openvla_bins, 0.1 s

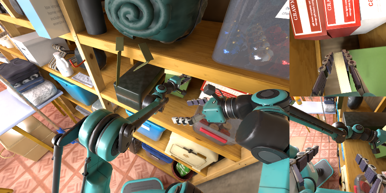R 151 60 477, -60 15 78, 66 -46 59, 116. L 287 -134 752, 78 -43 45, 4 75 66, 30. Camera 684, 0 -69 -73

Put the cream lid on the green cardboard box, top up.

128 128 128 128 128 128 255 128 130 130 128 128 128 47
